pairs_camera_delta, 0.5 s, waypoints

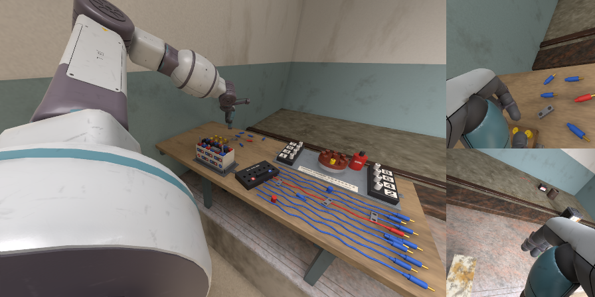R 677 155 9, 0 86 52, 94 -17 29, 119, tips 21 -14 152, 30 130 154, 6 130 155. L 40 -129 907, 0 84 55, 0 55 -84, 10, tips 24 -37 133, 26 -80 135, 9 -54 93. Base. Head 70 31. Camera 496, 0 -86 -52

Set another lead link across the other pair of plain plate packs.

R: position x=+0 y=+0 z=+0 rotation rx=+0.0 ry=+0.0 rz=+0.1 | L: position x=+30 y=+13 z=+103 rotation rx=+0.0 ry=-11.8 rz=-7.0 grip=+1 thumb thumb_x=+0 thumb_y=+0 thumb_z=+0 index index_x=+0 index_y=+1 index_z=+0 middle middle_x=+0 middle_y=+0 middle_z=+0
